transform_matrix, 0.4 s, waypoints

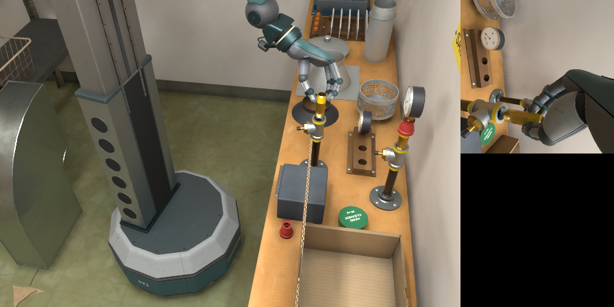R 590 -100 241, 34 -55 -76, 85 53 0, 14, tips 16 32 124, 21 61 125, 4 62 125. Base. Camera 757 -920 862, -32 64 -70, 91 40 -5
matrix: -0.406 0.847 0.344 0.590 0.643 0.532 -0.551 -0.100 -0.649 -0.003 -0.761 0.241; gripper: 0.014; thumb: 0.016 0.032 0.124; index: 0.021 0.061 0.125; middle: 0.004 0.062 0.125
base: 0.000 0.000 0.000

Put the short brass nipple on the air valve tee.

matrix: -0.399 0.847 0.351 0.589 0.646 0.532 -0.548 -0.099 -0.651 0.008 -0.759 0.238; gripper: 0.000; thumb: 0.017 0.046 0.119; index: 0.021 0.051 0.122; middle: 0.004 0.057 0.123
